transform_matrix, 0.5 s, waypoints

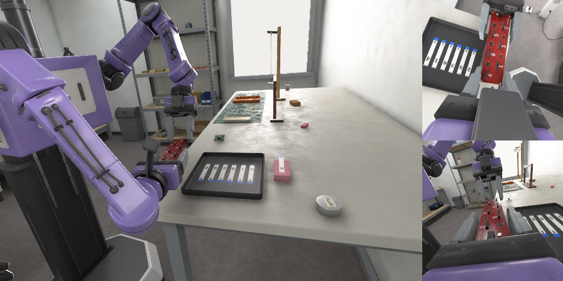R 497 -24 89, -26 97 0, 97 26 0, 66. L 470 75 100, 15 -58 -80, -97 -26 0, 49. Camera 816 -465 330, -39 85 -37, 92 38 -9
right matrix: 0.000 0.966 -0.259 0.497 0.002 0.259 0.966 -0.024 1.000 -0.001 -0.002 0.089; gripper: 0.066
left matrix: 0.206 -0.966 0.154 0.470 -0.770 -0.257 -0.585 0.075 0.604 0.002 -0.797 0.100; gripper: 0.049

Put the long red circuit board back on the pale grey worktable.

right matrix: 0.003 0.966 -0.259 0.502 -0.003 0.259 0.966 -0.046 1.000 -0.003 0.004 0.089
left matrix: 0.206 -0.966 0.153 0.469 -0.770 -0.257 -0.584 0.077 0.603 0.002 -0.797 0.101; gripper: 0.039
